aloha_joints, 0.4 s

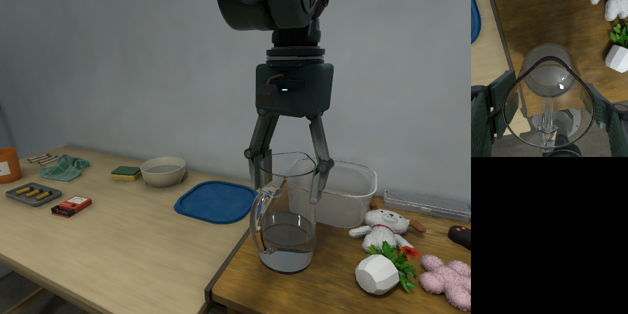R joints 4 14 114 0 90 8, 773 -49 1073, 0 0 -100, -20 -98 0, 99. Torso joints 75. Camera 326 -159 1297, 84 41 -36, 43 -90 -1
[0.064, 0.247, 1.988, -0.004, 1.571, 0.141, 0.60, 0.075]

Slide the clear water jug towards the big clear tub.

[0.064, 0.247, 1.988, -0.004, 1.573, 0.141, 0.92, 0.074]
